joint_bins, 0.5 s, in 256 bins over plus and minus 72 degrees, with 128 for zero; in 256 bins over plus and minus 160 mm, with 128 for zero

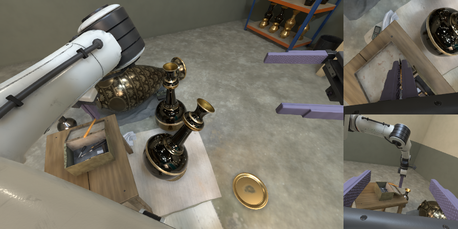R joints 46 33 -21 83 -52 89 -72, 465 -92 905, -21 97 -7, 96 22 18, 128. L joints 96 -9 118 98 -84 -60 101, 429 484 592, 14 3 -99, 21 -98 0, 5. Torso joints 141. Head 20 50. Camera 142 27 1106, 60 22 -76, 34 -94 0

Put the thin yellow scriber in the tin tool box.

128 128 128 128 128 128 128 255 132 124 134 152 137 126 72 0 128 128 128
